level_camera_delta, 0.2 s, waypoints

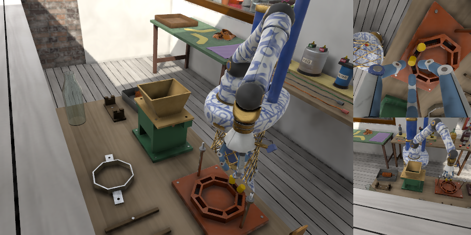R 218 569 589, 1 100 -8, -86 -4 -52, 30, tips 0 -23 146, 20 11 147, -20 12 147. Camera 663, 4 55 84, 100 -6 0

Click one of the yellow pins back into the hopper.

R500521498501497499493t500504500i496498500m504498500
